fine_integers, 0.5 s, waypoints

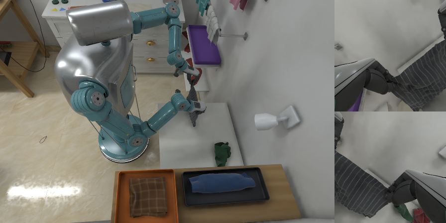R 548 -23 215, 14 17 -97, 96 22 18, 0, tips 18 42 124, 19 52 126, 5 40 122. L 502 183 218, 20 -9 -97, -96 -22 -18, 0, tips 15 -38 125, 22 -48 125, 4 -45 125. Base. Camera 389 -573 1079, -2 51 -86, 98 16 8
54766,-2331,21482,19298,24481,3555,0,1805,4204,12407,1915,5241,12609,476,4004,12191,50204,18289,21804,-23837,19315,-3383,0,1478,-3843,12508,2238,-4811,12491,426,-4537,12517,0,0,0

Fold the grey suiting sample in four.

51960,-2943,19709,19276,24447,3646,0,1705,5812,11744,1992,3745,12009,491,4114,12217,47384,17667,20021,-23818,19275,-3415,4,1739,-5913,11735,1973,-3668,12047,477,-4024,12236,10,-7,-3
